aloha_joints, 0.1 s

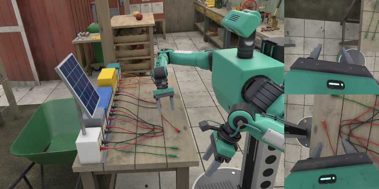R joints 82 53 -84 130 96 -70 -23, 419 -116 938, -6 41 -91, 99 15 0, 66. L joints 129 104 -107 135 90 -87 18, 397 449 1034, 41 -10 -91, -25 -97 0, 66. Torso joints 582. Base. Camera 647 1037 1610, -8 -90 -44, -99 12 -8
[2.256, 1.823, -1.872, 2.352, 1.579, -1.525, 0.306, 0.60, 1.438, 0.922, -1.462, 2.269, 1.670, -1.228, -0.406, 0.60, 0.582, 0.000, 0.000, 0.000]

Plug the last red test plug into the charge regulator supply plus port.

[2.255, 1.824, -1.872, 2.352, 1.579, -1.525, 0.306, 0.60, 1.424, 0.813, -1.468, 2.283, 1.657, -1.230, -0.411, 0.60, 0.582, 0.000, 0.000, 0.000]
